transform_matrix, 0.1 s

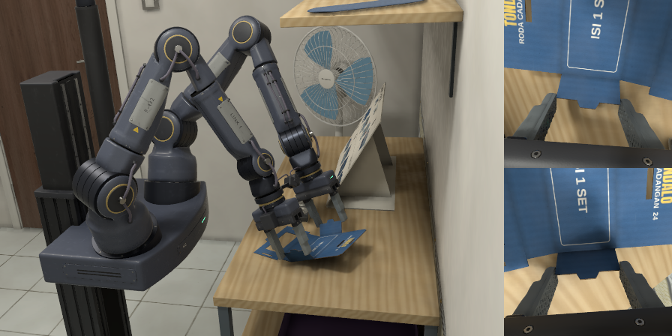R 449 -76 45, 39 -15 -91, 86 -31 41, 68. L 515 96 45, 40 -14 -91, -85 31 -42, 68. Base. Camera 689 -1220 730, -25 89 -37, 97 25 -7
right matrix: 0.347 0.855 0.386 0.449 0.938 -0.314 -0.148 -0.076 -0.005 0.413 -0.911 0.045; gripper: 0.068
left matrix: -0.341 -0.850 0.401 0.515 -0.940 0.312 -0.137 0.096 -0.008 -0.424 -0.906 0.045; gripper: 0.068
base: 0.000 0.000 0.000

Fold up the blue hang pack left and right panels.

right matrix: 0.344 0.819 0.460 0.446 0.939 -0.299 -0.170 -0.072 -0.001 0.490 -0.872 0.047; gripper: 0.064
left matrix: -0.340 -0.815 0.470 0.510 -0.940 0.298 -0.164 0.094 -0.006 -0.498 -0.867 0.048; gripper: 0.065
